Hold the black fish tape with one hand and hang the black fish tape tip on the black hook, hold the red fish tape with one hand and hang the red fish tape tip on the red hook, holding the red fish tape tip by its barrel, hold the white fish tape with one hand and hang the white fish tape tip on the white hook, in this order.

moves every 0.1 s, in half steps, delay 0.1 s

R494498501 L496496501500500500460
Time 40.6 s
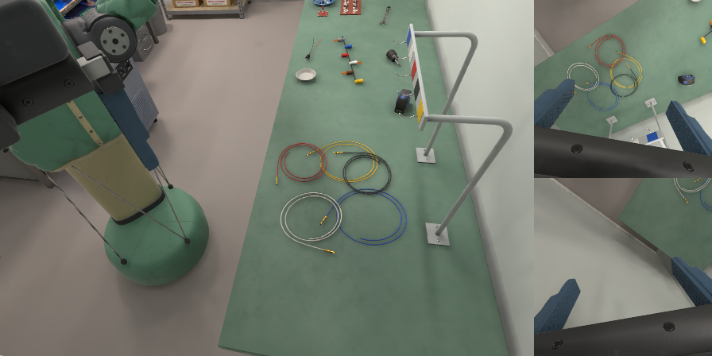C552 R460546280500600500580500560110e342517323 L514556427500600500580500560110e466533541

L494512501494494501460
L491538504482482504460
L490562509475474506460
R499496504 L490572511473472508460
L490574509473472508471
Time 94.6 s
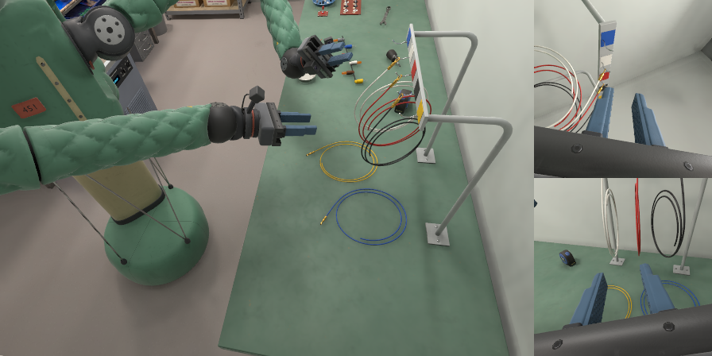C552 R516627383596525513517486402040e366564310 L540607422554449433439422511024e470573562

hold
hold
hold
hold
hold
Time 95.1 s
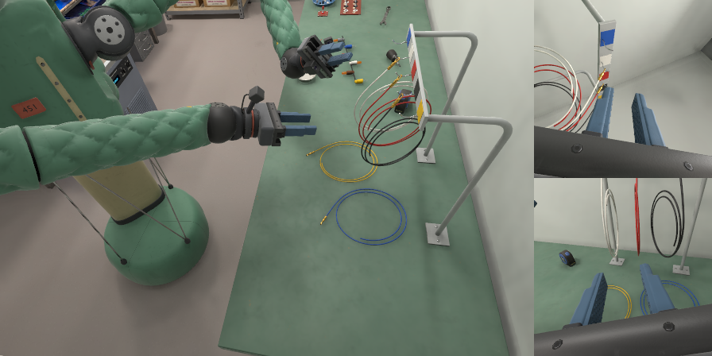C552 R516627383596525513517486402040e366564310 L540607422554449433439422511024e470573562

hold
hold
hold
hold
hold
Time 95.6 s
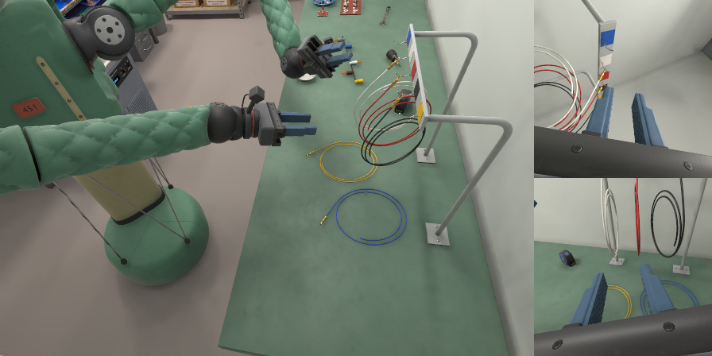C552 R516627383596525513517486402040e366564310 L540607422554449433439422511024e470573562

done
